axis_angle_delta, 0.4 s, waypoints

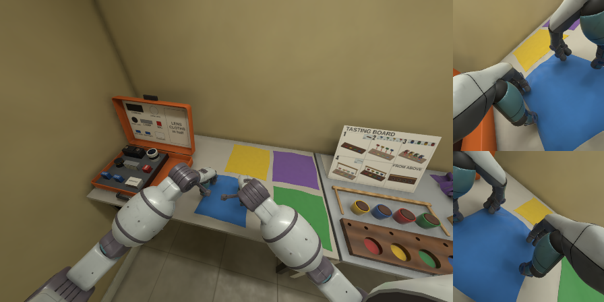R 504 -117 848, 1 0 -100, 98 -18 1, 60, tips 21 18 153, 30 98 154, 6 98 154. L 562 47 848, 0 2 -100, -86 50 2, 60, tips 21 -18 153, 30 -98 155, 6 -98 154. Base. Head -5 45. Camera 144 -7 1524, 70 -6 -71, -9 -100 0

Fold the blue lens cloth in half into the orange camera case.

right position: -0.4 0.1 -2.5; rotation: -0.47 0.82 -0.34 0.4; thumb: 0.0 -0.1 0.0; index: 0.0 0.0 0.0
left position: 0.2 -0.3 -2.6; rotation: -0.85 0.42 -0.32 0.5; thumb: 0.0 0.1 0.0; index: 0.0 0.0 0.0
base: 0.0 0.0 0.0
